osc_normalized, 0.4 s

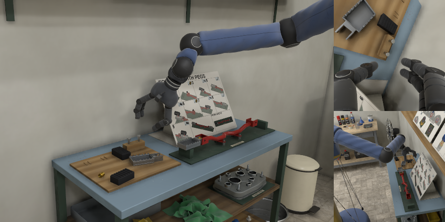R 888 -224 960, 53 2 -85, 85 6 53, 56, tips 0 -40 176, 15 39 178, -15 39 178. Camera 231 864 1370, 45 -85 -28, -88 -48 3

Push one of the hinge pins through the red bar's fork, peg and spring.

[0.000, 0.005, -0.027, 0.026, 0.004, -0.051, 0.25, 0.000, 0.000, 0.000, 0.000, 0.000, 0.000, 0.000, 0.000, 0.000]
